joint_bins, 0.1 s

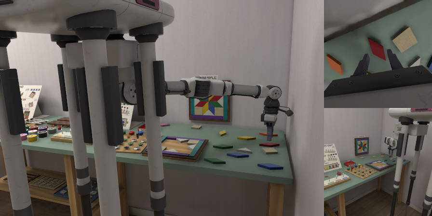R joints 29 86 98 37 86 83 -149, 713 -515 49, -1 1 -100, -99 13 1, 50. Torso joints 667. Base. Camera -609 -487 479, 90 37 -21, 37 -93 -4

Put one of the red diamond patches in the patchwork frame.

131 125 129 123 129 126 131 116 128 128 128 128
